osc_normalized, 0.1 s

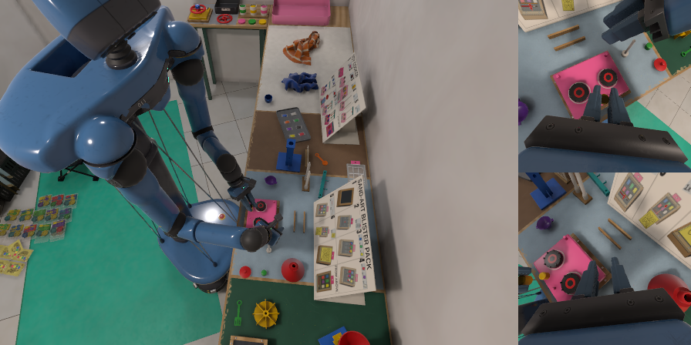R 498 -92 109, 27 59 -77, 91 -42 0, 26. L 372 -31 123, 48 -29 -83, -47 -88 3, 17. Base. Camera 571 -525 1191, -17 52 -84, 96 26 -3

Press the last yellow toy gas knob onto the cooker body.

[0.000, 0.000, 0.000, 0.000, 0.000, 0.000, 0.45, -0.003, -0.027, -0.070, 0.004, -0.031, -0.053, 1.00, 0.000, 0.000, 0.000]
